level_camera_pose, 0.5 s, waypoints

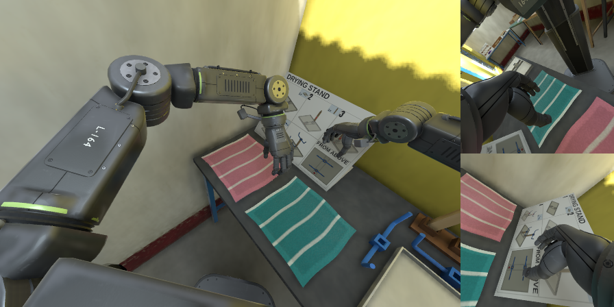R 329 415 372, 0 100 0, -30 1 95, 50, tips 13 8 105, 18 71 106, 3 71 105, -10 71 102, -23 73 92. L 120 415 307, 0 100 0, -31 0 95, 50, tips 13 -8 105, 18 -71 105, 3 -70 105, -10 -71 102, -23 -73 92. Base. Camera 609, 0 77 64, 100 0 0
R582604343500600500470501595050t500500500i500500500m500500500r500500500l500500500 L530604327500600500469500595050t500500500i500500500m500500500r500500500l500500500 B500500500

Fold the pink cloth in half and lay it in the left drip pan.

R582604343500600500470500595050i500500499 L530604326500600500469500595050i500500499 B519528531
